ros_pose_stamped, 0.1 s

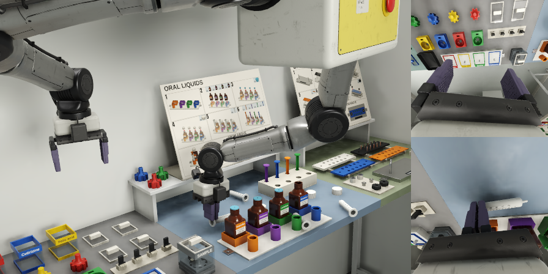R 399 -126 900, 2 8 -100, -22 -97 -8, 2. L 472 231 1159, 0 0 -100, -47 -88 0, 94. Base. Camera -389 795 1486, 63 -73 -28, -77 -64 -5
right_pose: {position: {x: 0.3987, y: -0.1255, z: 0.8999}, orientation: {x: -0.993, y: 0.108, z: -0.005, w: 0.038}}
right_gripper: {position: 0.0023}
left_pose: {position: {x: 0.4722, y: 0.2305, z: 1.1586}, orientation: {x: -0.970, y: 0.243, z: -0.002, w: 0.001}}
left_gripper: {position: 0.0940}
base: {forward: 0.0000, left: 0.0000, turn_left: 0.000}

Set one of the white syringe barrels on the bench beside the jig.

right_pose: {position: {x: 0.3993, y: -0.1263, z: 0.8949}, orientation: {x: -0.993, y: 0.108, z: -0.005, w: 0.038}}
right_gripper: {position: 0.0003}
left_pose: {position: {x: 0.4723, y: 0.2307, z: 1.1584}, orientation: {x: -0.970, y: 0.243, z: -0.002, w: 0.001}}
